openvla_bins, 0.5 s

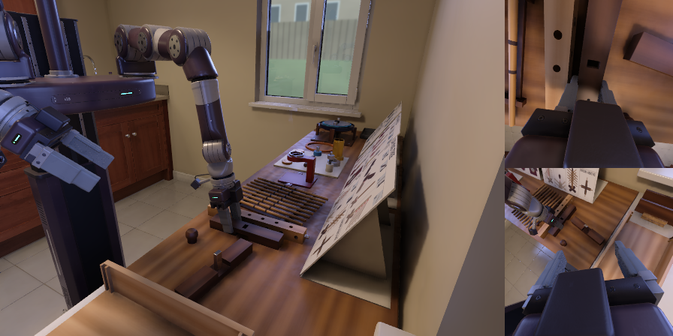R -272 3 482, 72 57 41, 24 35 -91, 94. L -57 164 801, 17 94 29, -47 33 -82, 39. Base. Camera 469, 2 -93 -37

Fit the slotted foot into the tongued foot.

128 128 128 128 128 128 255 128 103 116 126 127 130 81 128 128 128
